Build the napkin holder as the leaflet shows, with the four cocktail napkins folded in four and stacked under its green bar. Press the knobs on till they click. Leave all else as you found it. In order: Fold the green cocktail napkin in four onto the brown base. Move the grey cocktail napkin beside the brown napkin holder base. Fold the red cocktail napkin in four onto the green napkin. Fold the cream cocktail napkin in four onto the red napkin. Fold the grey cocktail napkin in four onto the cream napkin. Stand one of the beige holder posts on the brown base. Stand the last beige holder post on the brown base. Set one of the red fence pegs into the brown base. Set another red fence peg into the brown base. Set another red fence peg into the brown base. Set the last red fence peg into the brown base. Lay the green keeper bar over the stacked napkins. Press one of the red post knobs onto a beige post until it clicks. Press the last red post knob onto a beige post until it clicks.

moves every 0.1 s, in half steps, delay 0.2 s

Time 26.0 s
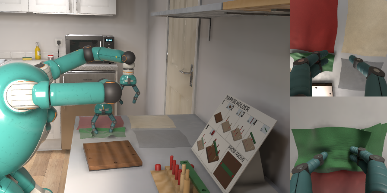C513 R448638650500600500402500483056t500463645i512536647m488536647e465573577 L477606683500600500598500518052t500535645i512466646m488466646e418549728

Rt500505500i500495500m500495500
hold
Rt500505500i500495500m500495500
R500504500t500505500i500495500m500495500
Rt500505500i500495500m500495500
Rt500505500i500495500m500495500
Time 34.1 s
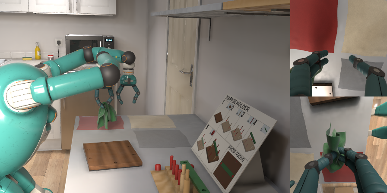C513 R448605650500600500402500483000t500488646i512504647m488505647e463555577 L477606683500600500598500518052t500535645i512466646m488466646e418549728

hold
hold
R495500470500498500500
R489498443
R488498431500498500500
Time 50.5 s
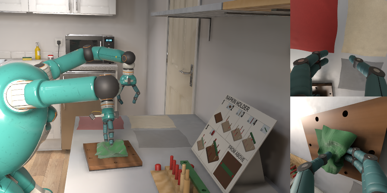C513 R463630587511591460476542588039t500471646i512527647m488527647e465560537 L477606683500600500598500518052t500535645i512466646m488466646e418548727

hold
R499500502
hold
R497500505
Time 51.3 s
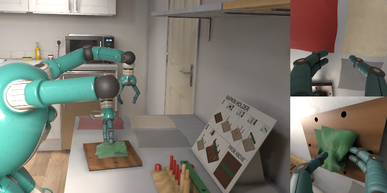C513 R463629588511591460476542588052t500465645i512534647m488534647e465560538 L477606683500600500598500518052t500535645i512466646m488466646e418548727

R497500509509500502500
R497500509511500503500
R497498511513500502500
R496498514514500504500
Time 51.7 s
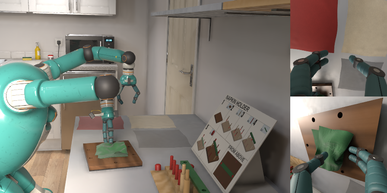C513 R462629590510593464475537589052t500465645i512534647m488534647e465560537 L477606683500600500598500518052t500535645i512466646m488466646e418548727

R496498516514500504500
R495498518514500504500
R494494521514500504500
R494492523514500504500
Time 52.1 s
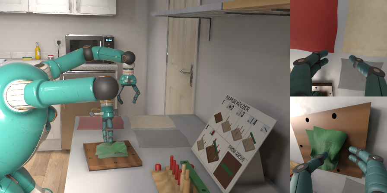C513 R461629593507596474475527593052t500465645i512534647m488534647e464560535 L477606683500600500598500518052t500535645i512466646m488466646e418548727

R494488521512500505500
R496482520511500503500
R496476520513500502500
R494468516514500504500
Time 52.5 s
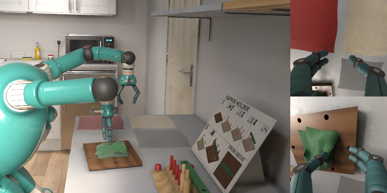C513 R460627598505598482474518595052t500465645i512534647m488534647e464561534 L477606683500600500598500518052t500535645i512466646m488466646e418548727

R497456509514500504500
R499444504516500504500e485474471
R501440504516498506500e483470472
R512454507509488503500e491482484
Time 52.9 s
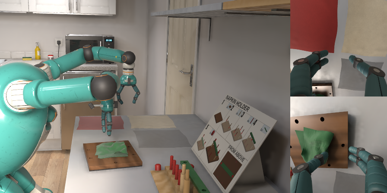C513 R459619601502600493474507596052t500465645i512534647m488534647e462557529 L477606683500600500598500518052t500535645i512466646m488466646e418548727

R528474509502476501500
R533488511500472500500
R534488511500472500500
R534486509500472500500
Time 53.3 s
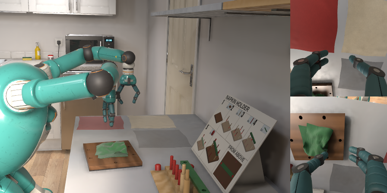C513 R463610603500600500462500593052t500465645i512534647m488534647e461554528 L477606683500600500598500518052t500535645i512466646m488466646e418548727

R532486509500472500500
R533488511500472500500
R532488509500472500500
R520492504
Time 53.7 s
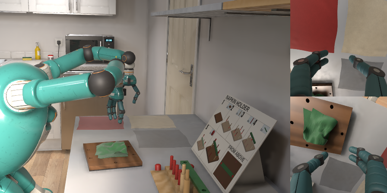C513 R470607605500600500444500583052t500465645i512534647m488534647e462555531 L477606683500600500598500518052t500535645i512466646m488466646e418548727

R507498502499494498500
R500500500
hold
R504500501500498500500t500503500i500497500m500497500 L502502499t500497500i500503500m500503500
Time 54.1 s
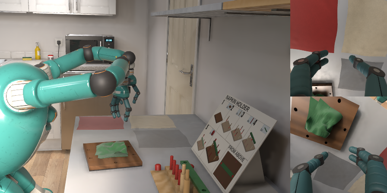C513 R473606606500600500435500576052t500465645i512534647m488534647e462555532 L477606683500600500598500518052t500535645i512466646m488466646e418548727

R525506505500488500500t500508499i500494499m500494499 L518508490t500492499i500506499m500506499
R546514507500476500500t500503500i500498500m500497500 L534514482500502500500t500497500i500502500m500502500
R559518508500468500500t500510498i500492499m500493499 L543518477t500490498i500508499m500508499
R561516509500468500500t500498500i500501500m500501500 L545518476t500502501i500499501m500499501
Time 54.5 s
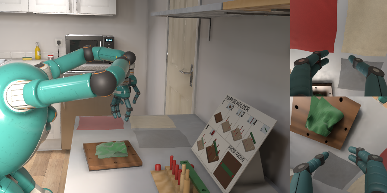C513 R475606607500600500432500574047t500468645i512531647m488532646e463556533 L478607682500600500598500518046t500532645i512469646m488469646e419548726

R559514510500468500500e507508525 L543518477500502500500
R557514510499468498500t500495501m500503501 L543518477
R559514510499466498500 L543516477
R559518510500466500500 L543516477501502498500
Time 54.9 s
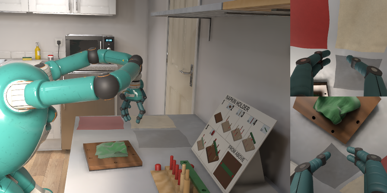C513 R490610609499600500415499553044t500469645i512530646m488530646e465559539 L489611677499600500599501516044t500531645i512470647m488470647e429552717

R559516510500468500500 L543518477
R557516510499468498500 L543518477
R555518509499468498500 L542518479500502500500
R552520507499468498500 L540520480
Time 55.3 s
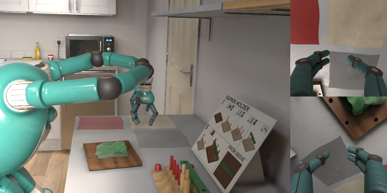C513 R502614611499600500405499531046t500468645i512531646m488531647e467563547 L499615671500600500599500515045t500532646i512469647m488469647e436555708

R548526507499470498500 L540526480
R544532508499472498500 L538528480
R540536507500474500500 L534532482
R537536506500476500500 L532534482499500498500
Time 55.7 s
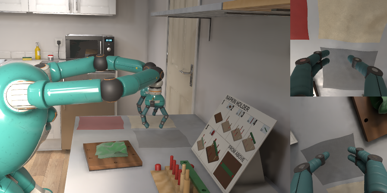C513 R512618612500600500401500511046t500468645i512531646m488531647e467565553 L506619668499600500599501514045t500532646i512469647m488469647e440558700

R533536505499476498500 L531532485
R528534504499476498500 L526530488
R520530503 L518526490
R513526502502496499500 L511522495
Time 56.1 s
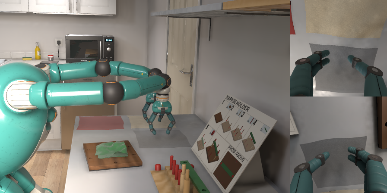C513 R521626614500600500401500490046t500468645i512531646m488531647e467571563 L514626663500600500599500514045t500532646i512469647m488469647e445566688

R507522502 L506520498
R501520502500500500500 L502520499
R498518501 L500518500
R500518500 L500516500
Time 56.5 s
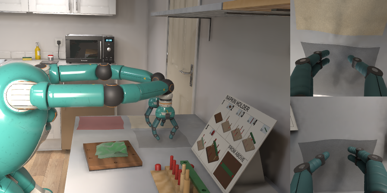C513 R523632614500600500401500486046t500468645i512531646m488531647e467574565 L516632662500600500599500514045t500532646i512469647m488469647e446569685

R500520500 L500518500
R500518500 L500516500
R500512500 L500510500
hold
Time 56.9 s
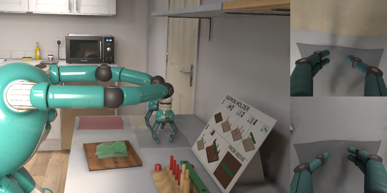C513 R523636614500600500401500486046t500468645i512531646m488531647e467576565 L516635662500600500599500514045t500532646i512469647m488469647e446571685

hold
hold
R502502499 L502502499
L504504501
R502504499 L506506500
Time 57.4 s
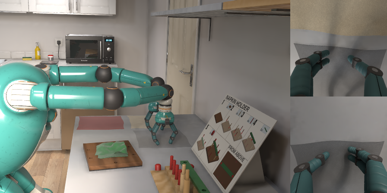C513 R523637614500600500401500486046t500468645i512531646m488531647e467576565 L516636662500600500599500514045t500532646i512469647m488469647e446571685

R502506499 L507506502
R500508500e500496500 L504506501
R500508500 L502506499
hold
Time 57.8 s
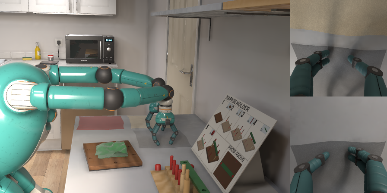C513 R524638614500600500401500486046t500468645i512531646m488531647e467576565 L518637663500600500599500514045t500532646i512469647m488469647e446572682

R501506502 L502504499
hold
Ri500501501
Rt500504500i500497500m500496500 Lt500496500i500504500m500504500
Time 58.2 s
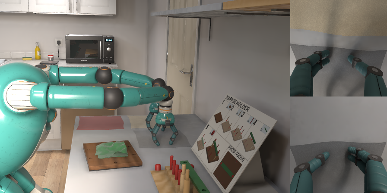C513 R524638614500600500401500486045t500468645i512531646m488531646e467576566 L518638663500600500599500514046t500532646i512469647m488469647e446573682

Rt500505500i500496500m500495500 Lt500495500i500505500m500505500
R501504502t500505500i500495500 Lt500495500i500505500m500505500
Rt500505500m500495500 Lt500495500i500505500m500505500
Rt500505500i500496500m500495500 Lt500495500i500505500m500505500
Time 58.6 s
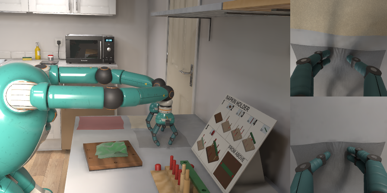C513 R523638614499600500401499486039t500471645i512528646m488528646e467576566 L518638663500600500599500514039t500528646i512472647m488472647e446573682

Rt500505500i500496500 Lt500495500i500505500m500505500
Rt500505500i500496500m500496500 Lt500495500i500505500m500505500
Rt500505500i500496500m500496500 Lt500495500i500505500m500505500
Rt500505500i500496500m500496500 Lt500495500i500505500m500505500
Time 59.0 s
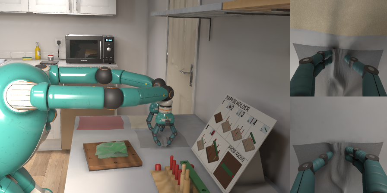C513 R524638614500600500401500486028t500478645i512523646m488523646e467576566 L518638662500600500599500514027t500522646i512478647m488478647e446573682

Rt500505500i500496500m500496500 Lt500495500i500505500m500505500
Rt500504500i500496500m500496500 Lt500495500i500505500m500505500
Rt500504500m500496500 Lt500495500i500505500m500505500
Rt500504500i500496500m500496500 Lt500495500i500505500m500505500
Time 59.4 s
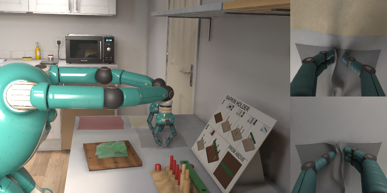C513 R524638614500600500401500486018t500484645i512518646m488518646e467576566 L518638662500600500599500514015t500516646i512484646m488484647e446573682

Rt500504500m500496500 Lt500495500i500505500m500505500
Rt500504500i500496500m500496500 Lt500495500i500505500m500505500
Rt500504500m500496500 Lt500495500i500505500m500505500
Rt500504500i500497500m500496500 Lt500494500i500506500m500506500
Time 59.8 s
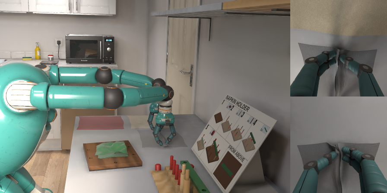C513 R524638614500600500401500486009t500488645i512515646m488514646e467576566 L518638662500600500599500514005t500511646i512488647m488489647e446573682

Rt500504500i500497500m500496500 Lt500498499i500506499m500506499
Rt500504500i500497501m500495500 Lt500499499i500502499m500507499
Rt500504500i500497501m500495500 Lm500508499
Rt500504500i500496500m500495500 Li500502499m500508499
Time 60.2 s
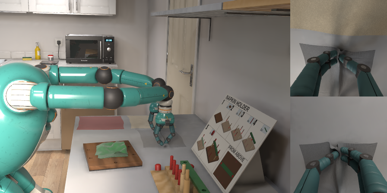C513 R524638614500600500401500486002t500492645i512512646m488511647e467576566 L518637662500600500599500514003t500511646i512490648m488491648e446572682

Rt500505500i500494500m500494500 Lt500495498i500505498m500504498
Rt500500499m500493499 Lt500489496i500509497m500507496
Rt500500499i500493499m500498499 Lt500485493i500512495m500511494
Ri500492499 Lt500484493i500512495m500512494
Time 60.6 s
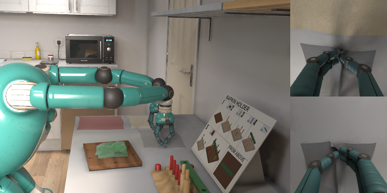C513 R524638614500600500401500486000t500493647i512510648m488510648e467576566 L518637662500600500599500514002t500511646i512490647m488493648e446572682

Ri500493499
Rt500504498i500496498m500495498 Lt500487494
Rt500510496i500493496m500491497
Rt500514493i500490494m500488495
Rt500514493i500489495
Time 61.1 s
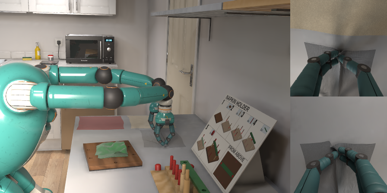C513 R523638615500600500401500486000t500491646i512506647m488508647e467576566 L518637662500600500599500514000t500508645i512492646m488493647e446572682

hold
hold
R501506498
R501504498 L501506502
R502502499 L500502500
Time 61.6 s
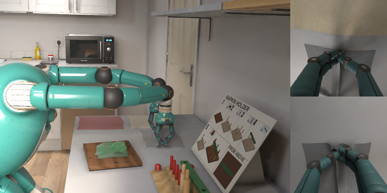C513 R523638615500600500401500486000t500494645i512506647m488506646e467576566 L518637662500600500599500514000t500508645i512492646m488493647e446572682

R502500499
R502500499 L501500502
R502498499 L501498502
R500494500 L500496500
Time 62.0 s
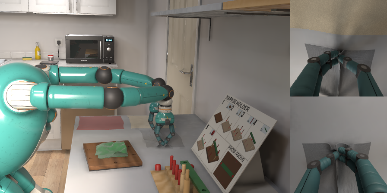C513 R523638615500600500401500486000t500494645i512506647m488506646e467576565 L518637662500600500599500514000t500508645i512492646m488493647e446572682

R500488500 L500490500
R500482500 L500482500
R500480500 L502478499
R500480500 L502478499
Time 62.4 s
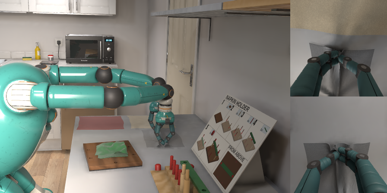C513 R524636615500600500401500486000t500493645i512506647m488506646e467574565 L518636662500600500599500514000t500508645i512492646m488493647e446571682

R500480500 L500480500
R500480500 L500480500
R501480502 L500480500
R500482500 L500480500
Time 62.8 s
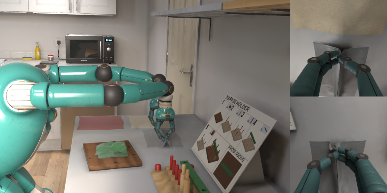C513 R524632615500600500401500486000t500493645i512506647m488506646e467573565 L518631662500600500599500514000t500507645i512492646m488494647e446569682

R500490500 L500488500
hold
hold
hold
